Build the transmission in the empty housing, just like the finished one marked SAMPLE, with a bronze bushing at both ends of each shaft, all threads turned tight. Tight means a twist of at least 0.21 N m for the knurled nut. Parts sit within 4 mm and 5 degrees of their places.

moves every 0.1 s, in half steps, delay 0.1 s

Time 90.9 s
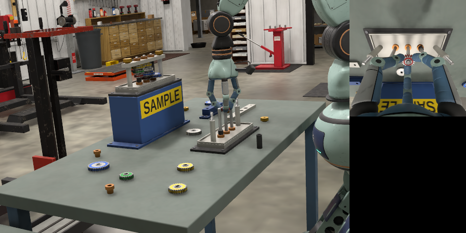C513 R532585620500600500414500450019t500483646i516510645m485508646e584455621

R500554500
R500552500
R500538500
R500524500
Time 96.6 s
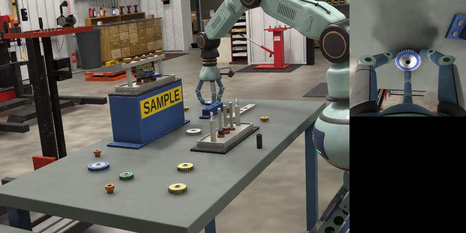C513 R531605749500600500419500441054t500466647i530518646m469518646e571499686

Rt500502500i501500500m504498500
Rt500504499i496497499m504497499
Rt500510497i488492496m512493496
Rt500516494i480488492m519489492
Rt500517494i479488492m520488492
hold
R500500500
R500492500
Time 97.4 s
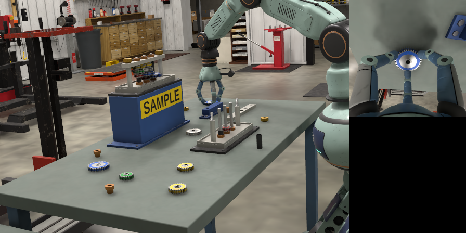C513 R531605749500600500419500441048t500469646i528516646m472516646e571499686

R499482496
R502470478
R501462457
R499458430
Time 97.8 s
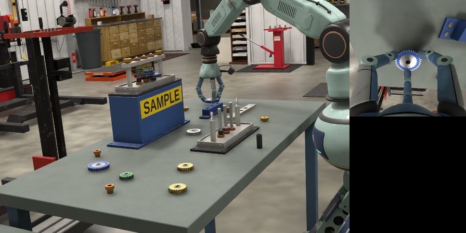C513 R531599744499600500419500441048t500469646i528517646m472516646e572493682

R501462407
R503462391
R503464385
R501466383499500498500
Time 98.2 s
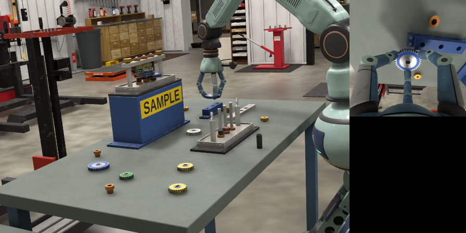C513 R531592722499600501419500441048t500469646i528517646m472516646e574477667

R502466381
R502466381
R502466381
R502468381
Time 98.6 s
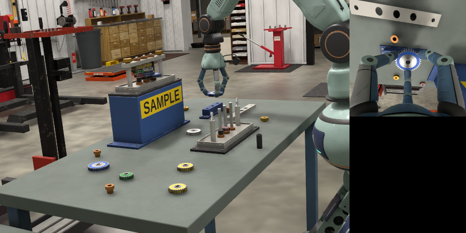C513 R531585696500600501419500441048t500469646i528517646m472516646e578464651

R500468378
R500470378
R500470380
R502470381
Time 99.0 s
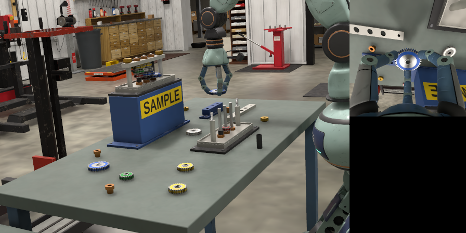C513 R532578670500600501419501441048t500469646i528517646m472516646e585456636

R502472381
R501474383
R501478393
R500482413
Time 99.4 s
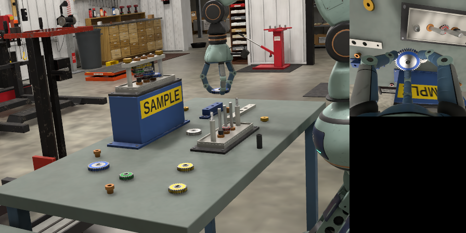C513 R532573645500600501419501441048t500469646i528517646m472516646e593451627

R499486430
R500490452
R499494473
R499498487i481488492m520490492
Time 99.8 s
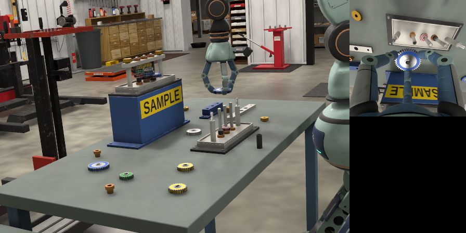C513 R532571634500600501419500441048t500469646i528517646m472516646e595450624

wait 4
R500498500
hold
hold
hold
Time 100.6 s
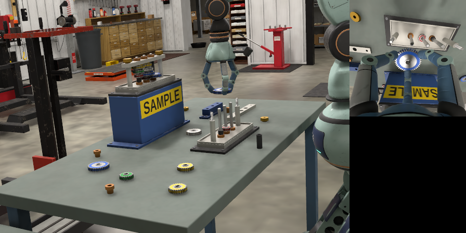C513 R532571634500600500419500441048t500469646i528516646m472517646e595450624

R506502493
R514504485
R522510479
R525516475
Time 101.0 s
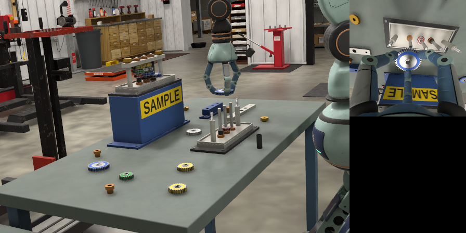C513 R535572631500600500419500441048t500469646i528516646m472517646e597450623

R519518482
R508520492
R502520499
R500520500
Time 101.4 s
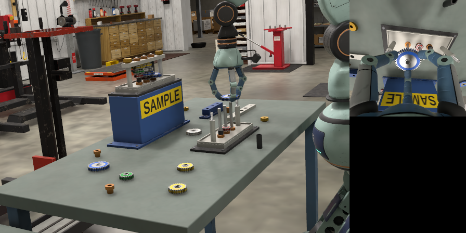C513 R537577629500600500419500441048t500469646i528516646m472517646e595450623

R500526500
R500534500
R500544502
R501554502
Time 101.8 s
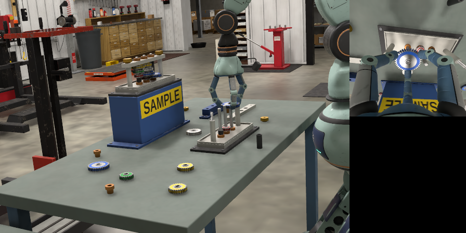C513 R537584629500600500419500441048t500469646i528516646m472517646e589453623

R502560500
R500558500
R500544500
R500526500
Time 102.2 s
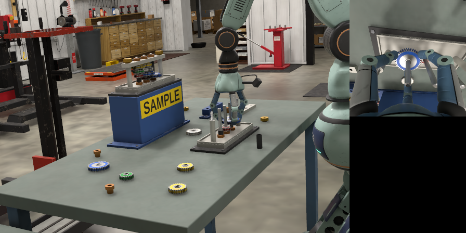C513 R537597629500600500419500441048t500469646i528516646m472517646e578458625

R502512500
hold
hold
R500500500i480489492m519488492
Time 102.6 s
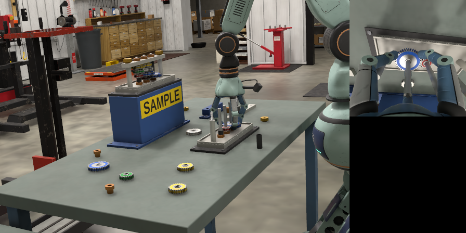C513 R537598629500600500419500441048t500469646i528516646m472517646e577459625

Rt500512496i485491494m515491494
Rt500504499i495497499m505497499
R500498500t500499500i501500500m499501500
R500490500t500497500i503501500m498502500
R500482500t500495500i504502500m496503500
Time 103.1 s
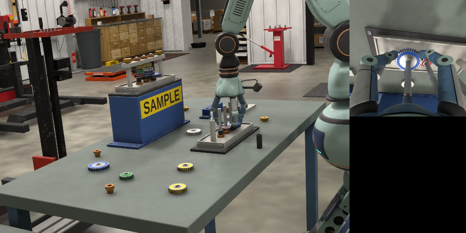C513 R537598629500600500419500441052t500467646i530517646m470517646e578458625

R500462500t500492500i506503500m494503500
R500444500t500494500i504502500m496502500
R500430500
R500424498m499500500
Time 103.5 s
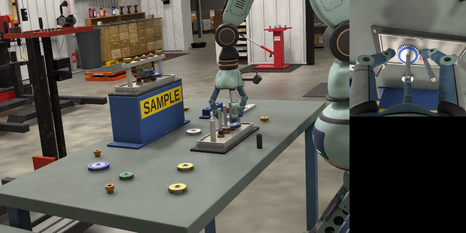C513 R537588629500600500419500441064t500460646i535520646m466520646e588453624

R502436490
R508454477500502500500
R518474455500504500500
R528492433500506498500
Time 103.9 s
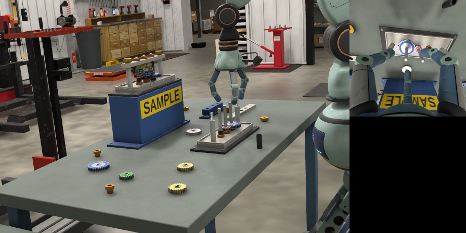C513 R539576625499600500419500442065t500460646i535520646m465520646e599449622

R534510414499508498500
R539522403498508500500
R541532403498508500500
R537540410498508500500
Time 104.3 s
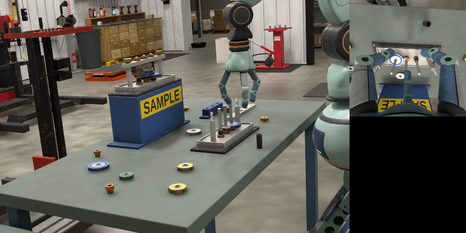C513 R546578606500600501415500447065t500459646i535520646m465520646e599449618

R529542429498506500500
R521540450498504500500
R514532470
R508522485
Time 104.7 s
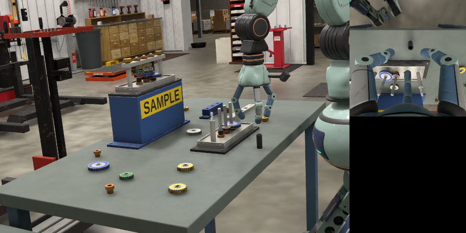C513 R552587593500600501413500450065t500459646i535520646m465520646e593451613

R503512495
hold
hold
hold
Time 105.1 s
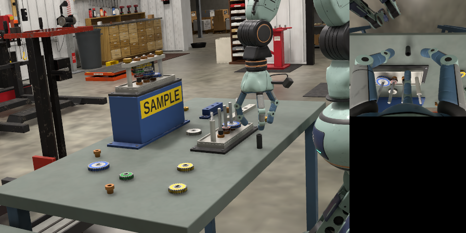C513 R553589592500600500413500450065t500459646i535520646m465520646e592452613

hold
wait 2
R500510500t500505500i496498500m504498500
R500518500
R498520500t500505500i496498500m504498500
